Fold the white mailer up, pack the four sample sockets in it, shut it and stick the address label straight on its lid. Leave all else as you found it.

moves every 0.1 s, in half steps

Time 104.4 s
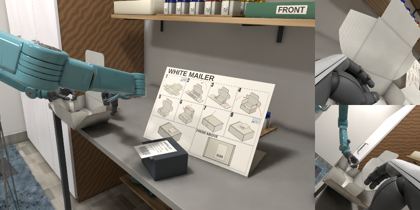C520 R454588474474586543454449573060t515510625i521584626m504584625e435534390 L394603544564520426423511437009t519465623i521438625m505444623e283565568

R509574492e491554521 Lt497503501
R500574503e489554522
R499574507e487554525
R501558506e489542522 Lt497503500
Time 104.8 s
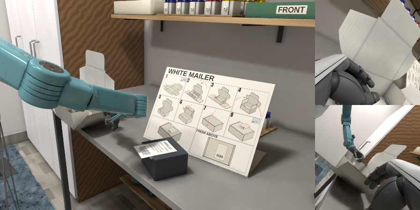C520 R454603474473586544455449573060t515510625i521584626m504584625e433545395 L394603544564520426423511437009t518465624i521438626m505444623e283565567

R502532504e493522512
hold
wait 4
R503502503
hold
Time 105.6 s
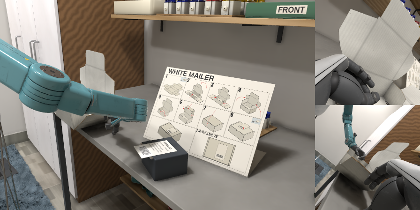C520 R454605474473586544455449573060t515510625i521584626m504584625e432548397 L394603544564520426423511437009t519465624i521438626m505444623e283565567

hold
R491490521502500501500e497506500
R478480539503500503500e494510501
R472472544506498505500e496508499
